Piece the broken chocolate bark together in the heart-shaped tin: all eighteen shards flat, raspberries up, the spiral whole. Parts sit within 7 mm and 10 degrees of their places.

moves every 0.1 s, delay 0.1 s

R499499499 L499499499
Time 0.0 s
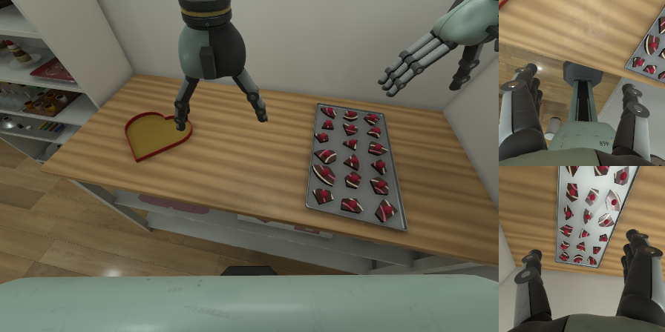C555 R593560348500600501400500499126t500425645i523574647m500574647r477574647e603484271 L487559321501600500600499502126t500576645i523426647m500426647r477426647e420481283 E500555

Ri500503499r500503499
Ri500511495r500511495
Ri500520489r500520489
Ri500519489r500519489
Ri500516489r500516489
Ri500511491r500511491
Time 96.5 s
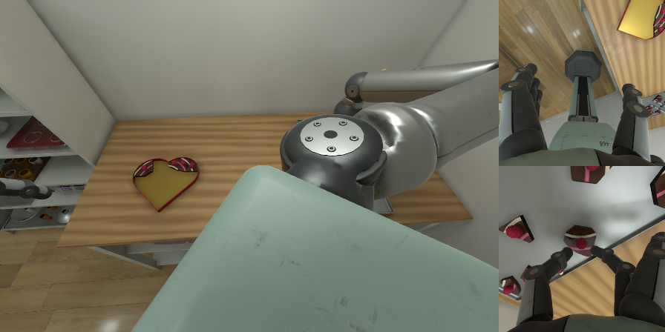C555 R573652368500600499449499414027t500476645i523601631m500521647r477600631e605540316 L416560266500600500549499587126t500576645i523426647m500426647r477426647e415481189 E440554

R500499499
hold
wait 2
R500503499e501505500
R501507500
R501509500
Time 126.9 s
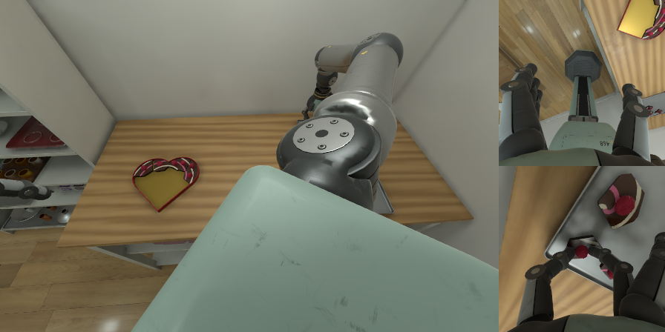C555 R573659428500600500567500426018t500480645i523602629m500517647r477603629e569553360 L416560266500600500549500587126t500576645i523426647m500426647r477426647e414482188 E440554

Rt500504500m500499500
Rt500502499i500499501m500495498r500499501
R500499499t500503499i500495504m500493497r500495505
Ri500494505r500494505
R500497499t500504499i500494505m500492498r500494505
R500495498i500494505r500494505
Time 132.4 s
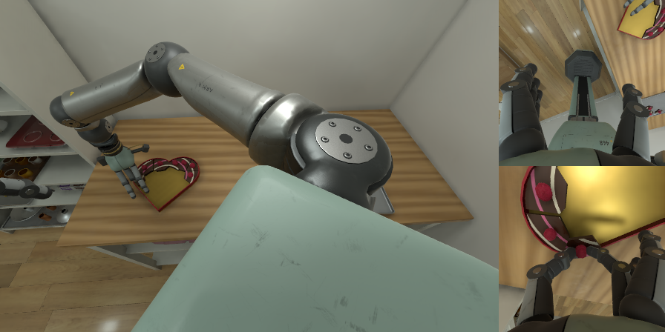C555 R392652346499600500545500411014t500482645i523587640m500514647r477589640e462551344 L417559266500600501549499587126t500576645i523426647m500426647r477426647e416481188 E440554

R503504498
R502504498
R502504498
R501504498
R501505499
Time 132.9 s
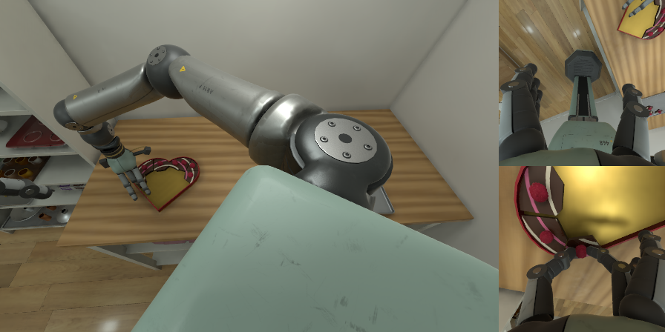C555 R393655346499600500545500411014t500482645i523587640m500514647r477589640e462552345 L417559266500600501549499587126t500576645i523426647m500426647r477426647e416481188 E440554

R500504500
R499503500
R498503500
R498503501
R499503500t500503499m500496498r500503498
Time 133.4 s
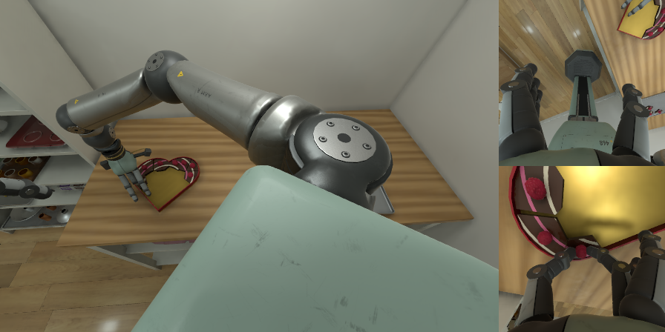C555 R392657346499600500545500411014t500482645i523587640m500514647r477589640e461554343 L417559266500600501549499587126t500576645i523426647m500426647r477426647e416481188 E440554

R500502499t500501500m500499500r500501500
R501501499t500499500m500501500
hold
Rt500498500m500501500r500499500
Rr500500501
Rt500497500m500502500
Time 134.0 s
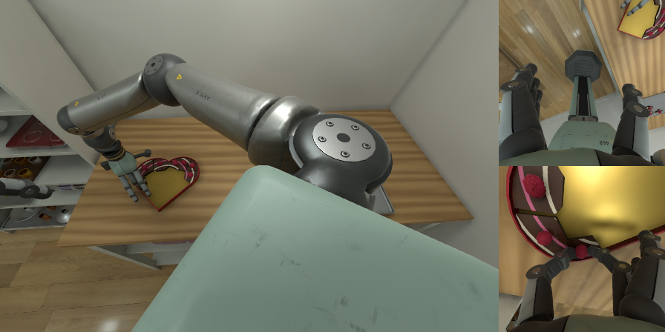C555 R391658346499600500545500411017t500481645i523587640m500516647r477588640e460555342 L417559266500600501549499587126t500576645i523426647m500426647r477426647e416481188 E440554

Rt500498500
Rt500499500i500504497m500503500r500503498
R501496499t500501500i500505497r500505497
R501489499
R504481500500501500500t500499500i500506496m500503500r500507495
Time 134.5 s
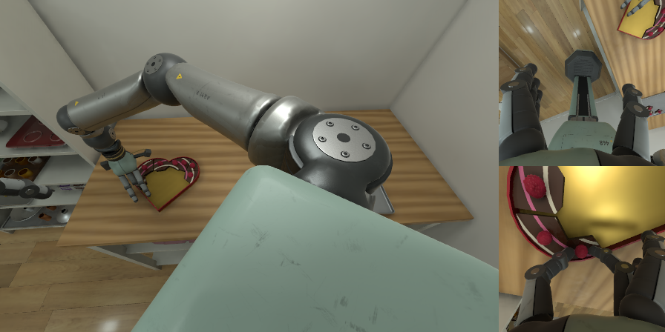C555 R391658346499600500545500411022t500479645i523591638m500519647r477591639e460555342 L417559266500600501549499587126t500576645i523426647m500426647r477426647e416481188 E440554

R513474503500504500500t500497500i500508495r500508493
R526474507500509500500i500508494m500502499
R543483513500515500500i500506495r500507494
R554492517500520500500
R560497519499522499500i500503498e551496534
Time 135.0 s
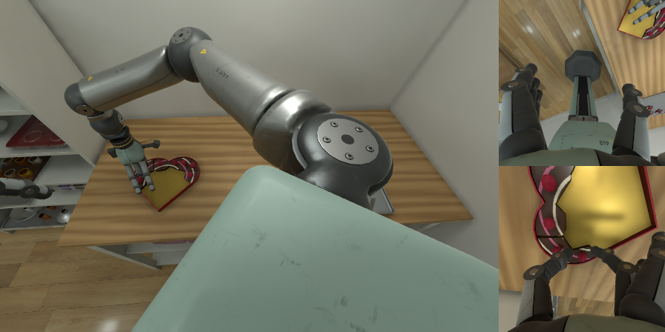C555 R405647351499600501529501404027t500477645i523600631m500521646r477596635e472548354 L417559266500600501549499587126t500576645i523426647m500426647r477426647e416481188 E440554

R560498519499523499500r500506494e550490527
R560499519500523500500r500504496e553492523
R561501518500523499500r500503498
R559499517500522499500
R560499518500522499500r500504496
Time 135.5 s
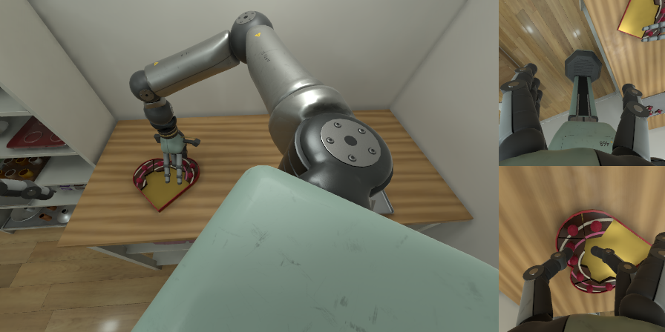C555 R437647362499600500486500401027t500476645i523603629m500522646r477599632e502546369 L417560266500600501549499587126t500576645i523426647m500426647r477426647e415481188 E440554

R559499518500522500500
R559500518500523500500r500502498
R559499517500523500500
R559499517500522499500
R560499518500522499500
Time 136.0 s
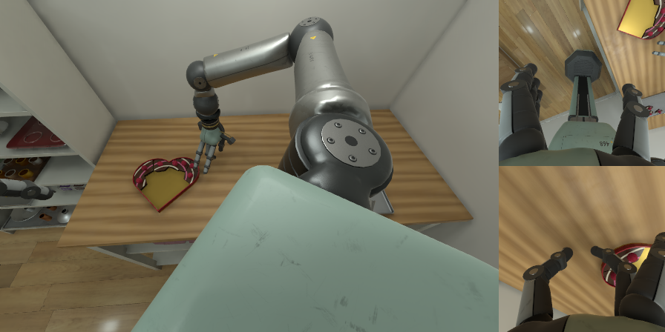C555 R469647373499600500446500416027t500476645i523603629m500522646r477602629e535549372 L417560266500600500549499587126t500576645i523426647m500426647r477426647e415481188 E440554

R559500518500522500500
R560500518500523500500
R559499518500523499500
R558499518500523499500
R558500518500522500500
